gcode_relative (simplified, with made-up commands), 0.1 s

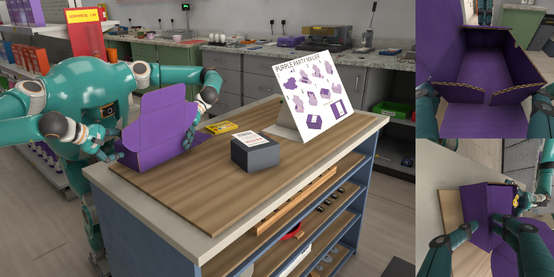R 524 -100 85, -8 79 -60, -5 60 80, 23, tips 0 -19 146, 12 20 148, -12 20 147. L 508 100 46, 3 -85 -52, -100 -4 0, 126, tips 0 85 140, 12 -84 142, -12 -80 144. Base. Camera 1403 -488 513, -70 59 -41, 67 74 -5

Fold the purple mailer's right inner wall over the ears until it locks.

T1 G91 G1 X-0.1 Y0.1 Z-2.4 A0.9 B0.0 C0.0 S13.6
T1 M100 (thumb) 0.0 3.0 -1.0
T1 M100 (index) 0.0 -2.4 -0.7
T1 M100 (middle) 0.0 -2.4 -0.6
